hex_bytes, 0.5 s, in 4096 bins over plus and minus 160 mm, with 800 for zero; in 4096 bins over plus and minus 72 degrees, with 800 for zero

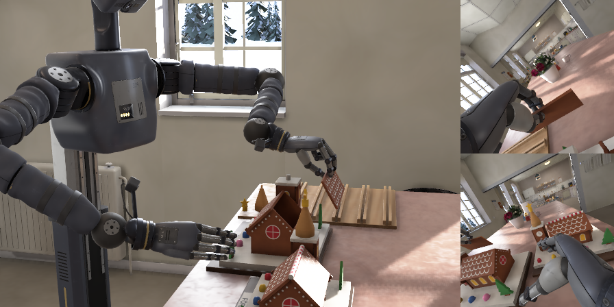R -53 456 1210, 57 44 69, 81 -20 -55, 96, tips 15 -12 123, 21 106 124, 4 106 125, -13 107 122, -28 104 102. L 252 395 1519, 54 84 -10, -80 55 25, 1, tips 15 -38 124, 24 -54 125, 7 -54 125, -10 -42 56, -22 -42 51. Base. Camera 1480, 0 22 98, 100 2 0

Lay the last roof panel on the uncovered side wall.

800800800800800800000800800800800800800800800800800800800800800800D58A0B62677584D7F5FFF800800800800800800800800800800800800800800800800800800
